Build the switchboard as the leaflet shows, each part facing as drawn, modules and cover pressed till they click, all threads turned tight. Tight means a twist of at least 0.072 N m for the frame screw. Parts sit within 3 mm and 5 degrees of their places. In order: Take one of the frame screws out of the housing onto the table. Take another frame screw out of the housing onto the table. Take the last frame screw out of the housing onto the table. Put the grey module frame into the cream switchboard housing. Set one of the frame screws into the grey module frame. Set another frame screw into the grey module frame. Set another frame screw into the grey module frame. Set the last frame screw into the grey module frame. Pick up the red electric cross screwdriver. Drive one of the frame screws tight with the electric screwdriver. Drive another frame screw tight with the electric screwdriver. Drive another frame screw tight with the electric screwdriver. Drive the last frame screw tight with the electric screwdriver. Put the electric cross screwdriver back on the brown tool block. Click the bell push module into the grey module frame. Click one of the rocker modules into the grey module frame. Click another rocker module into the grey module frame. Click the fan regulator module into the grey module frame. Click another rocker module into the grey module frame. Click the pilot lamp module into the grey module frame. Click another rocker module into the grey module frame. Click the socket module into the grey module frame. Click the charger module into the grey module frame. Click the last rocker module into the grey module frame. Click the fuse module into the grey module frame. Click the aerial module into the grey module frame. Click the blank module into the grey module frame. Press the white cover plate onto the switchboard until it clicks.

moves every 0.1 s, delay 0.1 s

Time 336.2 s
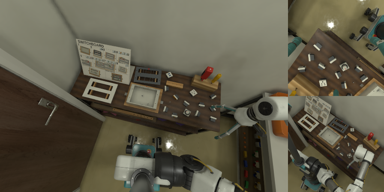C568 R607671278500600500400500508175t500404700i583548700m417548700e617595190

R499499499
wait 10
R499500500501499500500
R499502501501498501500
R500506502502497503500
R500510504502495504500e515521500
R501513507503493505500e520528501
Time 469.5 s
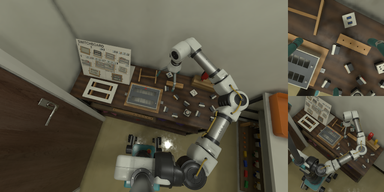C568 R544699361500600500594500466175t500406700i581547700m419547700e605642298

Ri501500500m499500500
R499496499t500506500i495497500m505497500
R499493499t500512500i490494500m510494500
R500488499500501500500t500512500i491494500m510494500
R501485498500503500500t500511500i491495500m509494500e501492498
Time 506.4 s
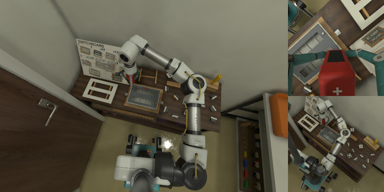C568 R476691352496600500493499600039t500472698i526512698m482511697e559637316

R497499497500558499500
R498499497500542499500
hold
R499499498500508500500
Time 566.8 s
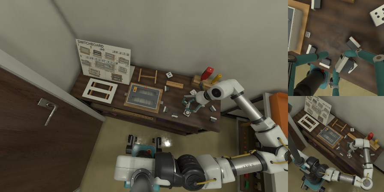C568 R573709316473596505586527457045t500473700i526514700m474514700e641643238

R432481525507496519500i486498497m514497497e494493526
R431485525507497519500e493494526
R431489525507497519500m515497497
R430493525507497519500i485498497m515497496
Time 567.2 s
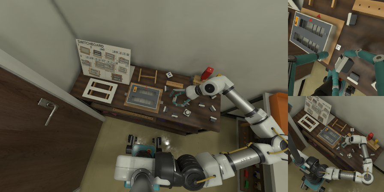C568 R546701326450586511579551465045t500473700i526514700m474514700e639640248

R430496526508497519500m516497496
R429500526508497520500i484498497e487512536
R429503526509498520500m517497496
R429508526509498521500i483497496
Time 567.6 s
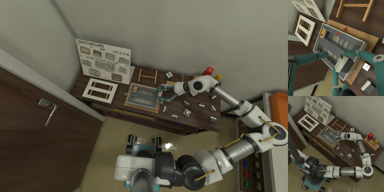C568 R521699335432572515567569472045t500473700i526514700m474513700e634641260

R430512526510498521500
R433518525511498523500i482497496m518498496
R438524522512498525500e480569525
R449528518512499524500i481497496e481577514
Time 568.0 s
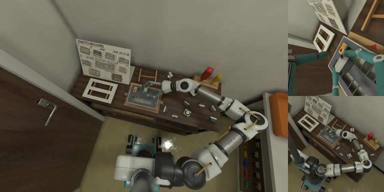C568 R497702344416551519548586483045t500473700i526514700m474514700e628652274

R464530513510500520500m519497496
R479525508508501514500i480497495
R491516503
Ri479497495m520498495
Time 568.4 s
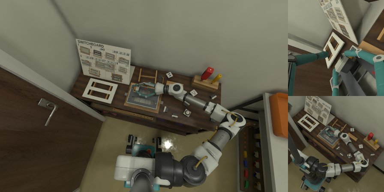C568 R485709349407530522529595492045t500473700i526514700m474514700e622675277

hold
Ri479497495m521497495
Ri478497495m521497495
hold
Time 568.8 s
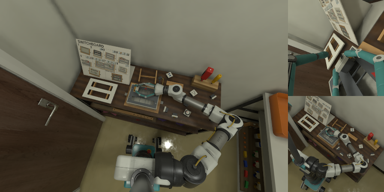C568 R485710349407528523527596493045t500473700i526514700m474514700e621679276

Ri477497495m522497495
R499502499i477497494
R499506499m523497494
R499508499i476497494
R499509499
R500507499m524497494
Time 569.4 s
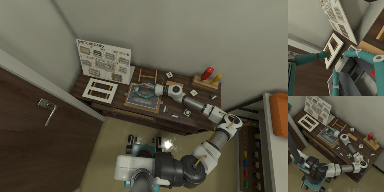C568 R485712349407528523527596493045t500473700i526514700m474514700e621681276

R500506499i475497494
R501504499
R501503499i474496493m525497493
R501502499500500499500
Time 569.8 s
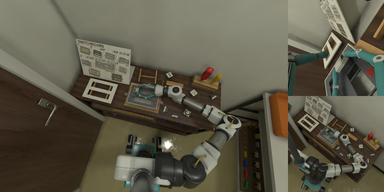C568 R485714349407528523527596493045t500473700i526514700m474514700e621682275

R500501499499500497500
R497500499497500490500i473497493m526497493
R495498499495500483500i473497493e496451526
R494498500495500479500m526498493e492442531
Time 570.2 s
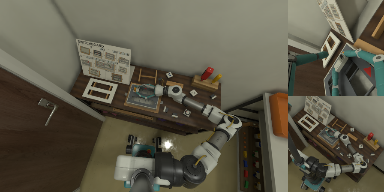C568 R485715349408531522530595492044t500473700i526513700m475513699e621680277

R494500501495500480500i472498493m527498493
R496502501496500485500
R498504500t500497500i474501493m525500494
Rt500492500i479505494m520505495
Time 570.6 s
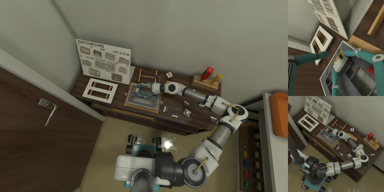C568 R484716349416551521549586488043t500473700i525511699m474512699e618661287

Rt500490500i483508495m517508496
R499503499i484509496m516509496
Ri485508496m515508496
Ri487508497m514507497
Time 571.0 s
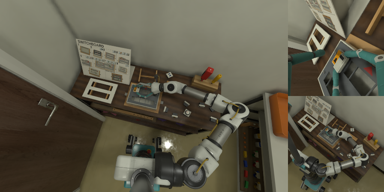C568 R485717349418554520552584487052t500463700i525515698m474515699e617659288

Ri488508498m512506497
Ri489508499m511506498
Ri491507499m510506498
Ri492507499m509506499
R499501499i493506499m508506499
R499500499i494506500m507505500
Ri495505500m505504500
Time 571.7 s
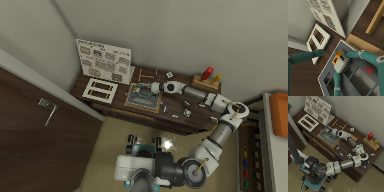C568 R485717349418554520552584487058t500462700i526521699m473521699e617659288

R499499499i497504500m504503500
Ri498503500m503502500
Ri499502500m502501500
Ri500502500m501501500
Ri501501501m501500500
Ri502501501m499500500
R498495499500500499500i503501501
R498486499500499498500i503501501m498499501
R494478497497498492500i504500500m497498500
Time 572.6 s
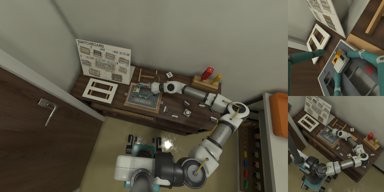C568 R485717349418554520552584487059t500462700i528521699m472521699e617658288

R489477494492497480500i503498500m497498500e473444525
R485480493487497468500m497499500e449428539
R482486493482497456500i501498500e422423548
R480491492480496449500e400440552
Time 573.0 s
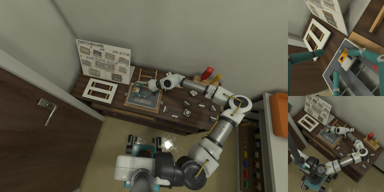C568 R482711347428569513567573483063t500462700i533520700m468519699e609642295

R480496492481497451500e394459546
R482504492483497458500
R489511494489498472500
R494515496494499485500
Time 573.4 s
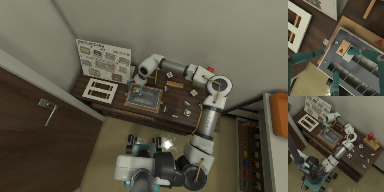C568 R480712344475596492594523476063t500462700i533519700m467519699e577626310

R499517497
R501518497
R500518497i501504502
R499516497i502506503
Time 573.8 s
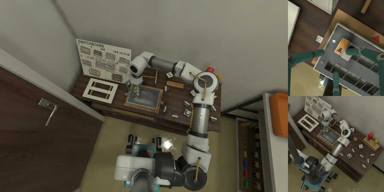C568 R480716343488599488597509475061t500462700i532515698m467519699e568625313

R498505497i503507504
R498497496i504508504
R498488497i505509504
R499480497i504509503
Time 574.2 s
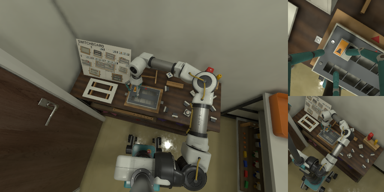C568 R480717343489599489597508476061t500462700i531515697m467519699e566625313

R499479498i503506502
R499485498i499498499
Ri498495498
hold
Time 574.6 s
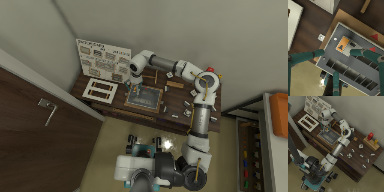C568 R480711342488598487597509476066t500462700i535524701m467519699e567623312

hold
R504492498500498500500
R511487497501495500500
R525486494503489500500
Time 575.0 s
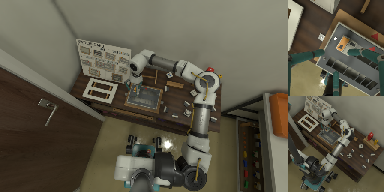C568 R480711342488598487597509476063t500462700i533519699m467519699e568623312

R539490490504482500500e537494486
R555495487505477500500e550497481
R566499484505474500500e558500476
R572503483505474500500e563504471
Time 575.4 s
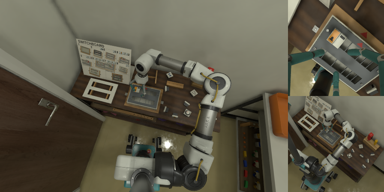C568 R492707340489599489599510493063t500462700i533519699m467519699e579621308

R575505483505474500500
R575505483505475500500
R575505482504476499500
R575506482504477498500e556513456
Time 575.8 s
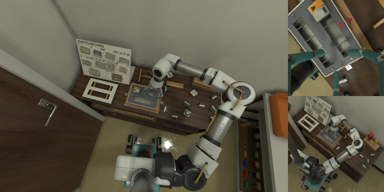C568 R517709335491599493596510524063t500462700i533519699m467519699e601622296

R575507482503477498500e552512453
R574508482503477498500
R575508482503476498500
R575508482504476498500
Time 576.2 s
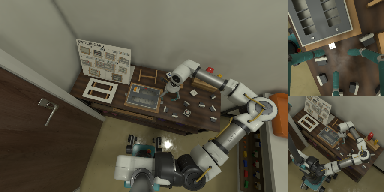C568 R540711331493600496588508547063t500462700i533519699m467519699e619627281

R575508483504476498500e540521441
R574508482503476497500e533521441
R574509483503476497500e529522440
R574510482503475497500e525524440
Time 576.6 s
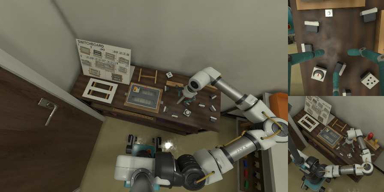C568 R569714325496600499569504572063t500462700i533519699m467519699e633634261

R574511483503474497500
R571513483503472496500
R566515484503472496500
R552516487502476496500
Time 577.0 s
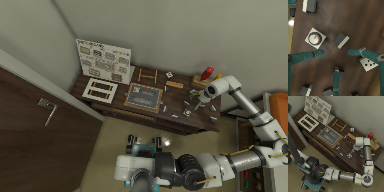C568 R594718320498600502544499590063t500462700i533519699m467519699e640642242

R536515491502482497500
R518510495
hold
hold
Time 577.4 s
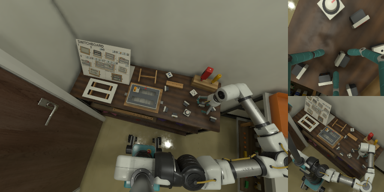C568 R609724317500600505522495597063t500462700i533519699m467519699e642648231

R499499500500500499500
hold
hold
R499506499
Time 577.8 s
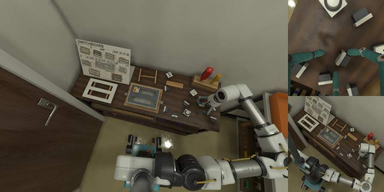C568 R609724317501600505521495598063t500462700i533519699m467519699e642648231

R499513499t500503500i498499500m502499500
R499520499500499499500t500504499i496498499m504497499
R499520500t500509498i489494498m511493498
R499516499t500502500i498499500m502499500
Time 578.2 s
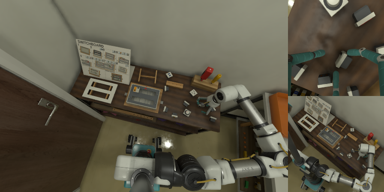C568 R609728317501600505521495598059t500465699i531518699m469518699e642648231

R499510499t500498501i502501501m498502501
R499506499i503503501m496504501
Rm498502501
Rm499500500
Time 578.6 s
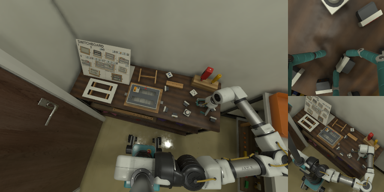C568 R610733317502600505521495598056t500466699i530517699m470517699e642649232

hold
R499498499t500505500i496497500m505497500
hold
Rt500505500m504498500
Rt500501500
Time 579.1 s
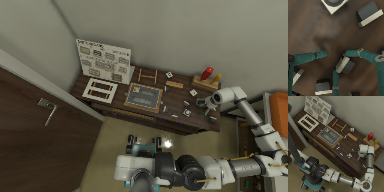C568 R610733317502600505521495598050t500470699i528516699m472516700e642649232

Rt500504499i493496499m508496498
Rt500510497i485492496m515492495
Rt500515495i478489493m522488493
Rt500511497
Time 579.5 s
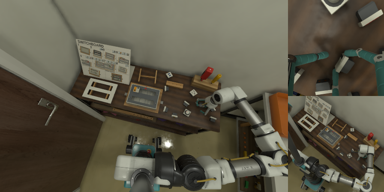C568 R610733317502600505521495598043t500476698i527512699m474513699e642649232

Rt500491503i497504501m502504501
Rm502506502
Ri496507501m503507501
Ri495504500m505504500
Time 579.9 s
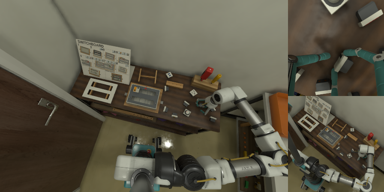C568 R610733317502600505521495598044t500475699i527513700m473512700e642649232

Ri495502500
Ri494501500m506501500
Ri493500499m507500499
Ri493499499
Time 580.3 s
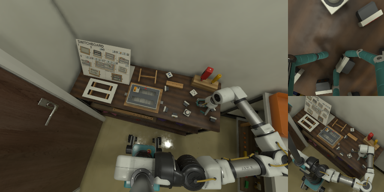C568 R610733317502600505521495598047t500473699i527516701m473516701e642649232

R499498500m508499498
R498490500500501501500i492498498m509498498
R496481500500502502500
R489471502501508507500i491497498m509497498
R479465504502515513500i490497498m510497498
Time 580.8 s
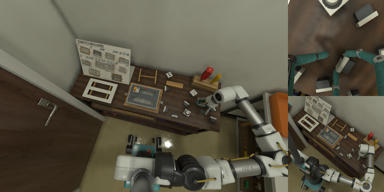C568 R609730317500600505522495597047t500473699i527516700m473516700e642649232

R464463509502522520500
R451465513501526523500i489497497m511497497
R440470516499526524500e500495510
R434475517497525524500i488497497m512497497e499493514
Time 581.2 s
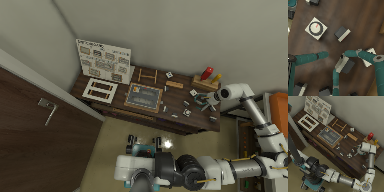C568 R595718321480598509546501589046t500473699i526514700m474514700e642648231

R431479517496522523500e498492518
R430482518496521522500i487498497m513497497e497493520
R429485518495520521500
R428488518494519521500i486498497m514497497
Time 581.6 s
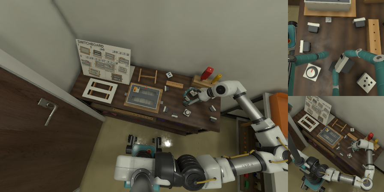C568 R571711327459590512565520573045t500473699i526514700m474514700e641645237

R427491518493518521500
R428492519493517522500m515497497
R427494518492517522500i485497497e491499531
R427496518491516522500m516497496
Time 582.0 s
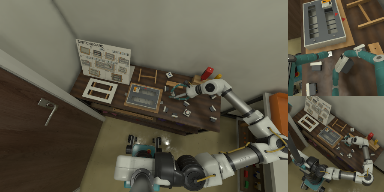C568 R549707333443581515571540558045t500473699i526514700m474514700e639644248

R427498518489516522500i484497497
R427500518488516523500m517498497
R427502519486516525500i483497497m517498497e484522539
R427504518485515527500e483531537
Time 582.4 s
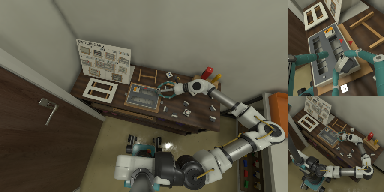C568 R520706341426565518566567535045t500473699i526514700m474514700e635645261

R430508518482515529500i482497496m518497496
R436511516481514531500
R451516512481513529500i481497496m519497496
R467518509484510524500
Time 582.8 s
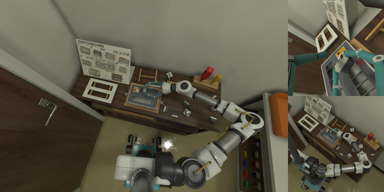C568 R496707346411542519544590508045t500473699i526514700m474514700e628656274

R483513505490507515500i481497495m520497495
R492507501496503508500i480497495
hold
Ri479497495m521498495
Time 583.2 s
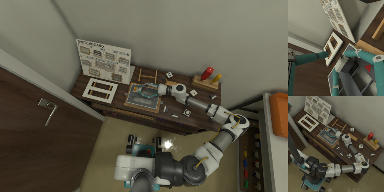C568 R490710348406528521528596494045t500473699i526514700m474514700e625673275

hold
hold
R499502499i478497494m522497494
R499505499
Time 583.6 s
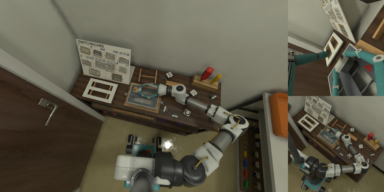C568 R490711348406528521527596494045t500473699i526514700m474514700e625674274

R499508499
R500508499i477497494m523497494
R500507499
R501505499500501500500i476497494m524497494
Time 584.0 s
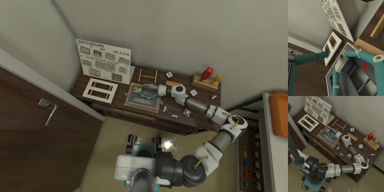C568 R490713348406528521527596494045t500473699i526514700m474514700e624676274

R501504498
R501503498i476497493
R501501499500500498500i475497493m525497493
R500500499499500495500
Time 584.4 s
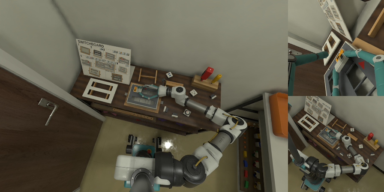C568 R491715348406528522527596494044t500473699i526513700m474514700e624677273

R497499500498500488500
R494498500496500482500i474498493m526497493e495450525
R493498501495500480500e489443530
R495500501495500481500m526497493e487445527
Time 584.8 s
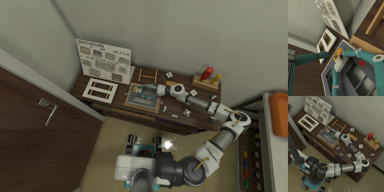C568 R490715348411540521539592492044t500473699i526513699m474513700e624668277

R497503500496500486500i473499493
R499504500t500496501i476502494m524500494
Rt500491501i482506495m519505495
Rt500490500i485509495m517508495
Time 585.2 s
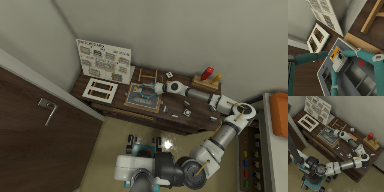C568 R490716348418553520552585488044t500470700i525511699m474510699e620653285

R499502499i486509496m515509496
Ri487507497m514508497
Ri488506498m513507498
Ri489506498m512507498
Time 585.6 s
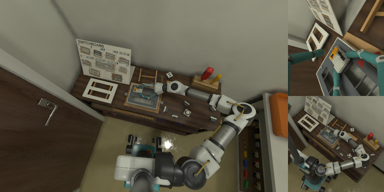C568 R490717348418554519553584488055t500462699i526518698m474517698e620652285

Ri491506499m510507498
R499501499i492506499m509507499
Ri493506499m508506499
R499500499i495505500m507506499
Ri496504500m506505499
Ri497503500m505505500
Ri498502500m504504500
Ri499501500m503503500
Ri500501500m502501500
Ri501500500m501501500
R498494499i502500501m500500501
R498484499500500498500i503499501m499500501
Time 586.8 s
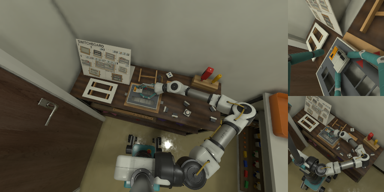C568 R490717348418554519553584488060t500462699i527522699m472522699e620652285

R496478501500500491500i504498501m499499501
R493478504499501481500i503497500m497498500e473434520
R490483508498502472500m497497500e454416528
R489487511496503464500m497498500e434412532
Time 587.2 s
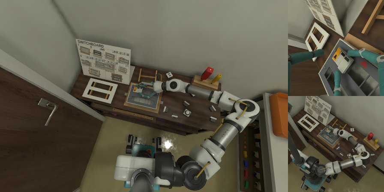C568 R489712348423560519559580487062t500462699i532520700m470521700e616641288

R488491515496504454500i501500500e411417536
R488494518496505448500e393435538
R487500517497505451500e394460535
R489507513498504460500
